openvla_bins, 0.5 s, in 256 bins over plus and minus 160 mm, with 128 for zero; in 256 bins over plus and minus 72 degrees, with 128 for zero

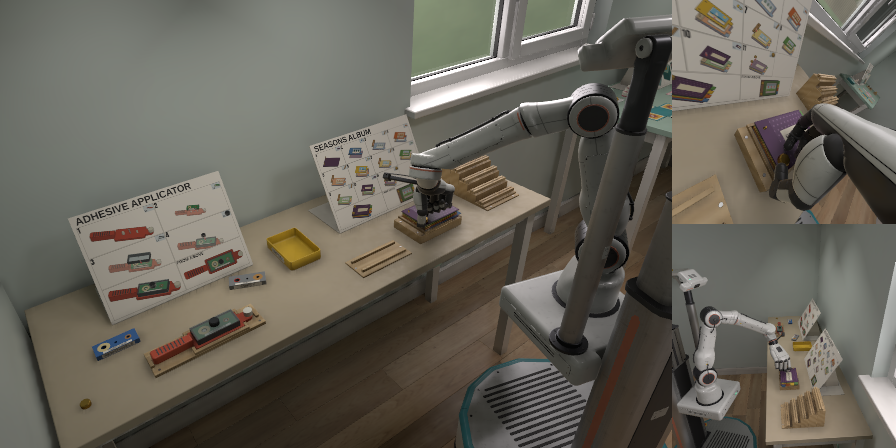R 283 -9 1587, 4 84 54, 37 -51 78, 14, tips 24 42 154, 24 92 156, 9 61 105, -14 58 92, -30 56 83. Base. Camera 924, -4 -84 -54

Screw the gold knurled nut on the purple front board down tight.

126 127 128 125 64 86 13 128 131 128 129 123 128 128 128 128 128 127 129 128 127 128 128 128 128
